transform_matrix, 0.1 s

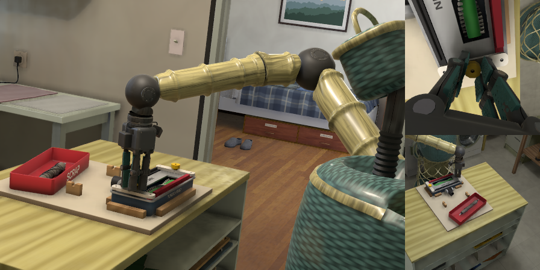R 662 120 95, -1 1 -100, -100 8 1, 21. Camera -547 1063 575, 70 -68 -22, -67 -73 11
matrix: -0.081 -0.997 -0.010 0.662 -0.997 0.081 0.009 0.120 -0.008 0.010 -1.000 0.095; gripper: 0.021

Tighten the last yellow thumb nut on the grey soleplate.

matrix: -0.539 -0.842 -0.004 0.663 -0.842 0.539 0.001 0.118 0.002 0.004 -1.000 0.095; gripper: 0.000
